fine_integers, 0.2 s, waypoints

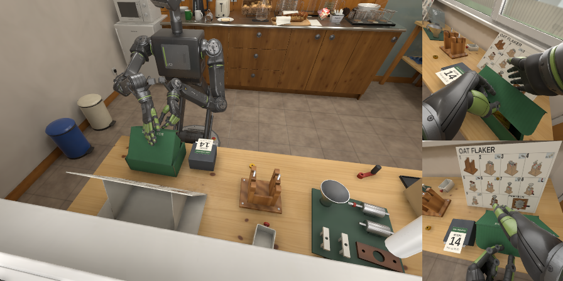R 575 89 194, -18 62 -76, 94 -11 -31, 29, tips 56 104 74, 27 143 97, 5 153 102, -18 145 97, -39 123 83. L 545 52 170, 69 -48 -55, -57 -82 0, 8, tips 15 -30 124, 16 -62 125, 6 -44 74, -10 -40 66, -21 -39 60. Base. Camera 1180 422 756, -69 -14 -71, -18 98 -2
57495,8902,19391,-19280,-15476,-3442,2908,5562,10389,7430,2689,14300,9714,450,15294,10165,-1773,14485,9729,-3938,12350,8326,54507,5195,16972,24218,-7656,13081,772,1531,-3016,12434,1568,-6196,12544,649,-4380,7420,-979,-4020,6627,-2141,-3892,5992,0,0,0

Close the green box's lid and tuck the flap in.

57101,8828,19191,-19209,-15457,-3430,2924,5571,10396,7421,2662,14232,9770,442,15341,10228,-1765,14477,9750,-4038,12050,8626,54999,5288,14972,24424,-7533,13031,807,1542,-2993,12438,1472,-6358,12564,569,-4375,7427,-988,-3996,6601,-2081,-3899,5914,38,15,2
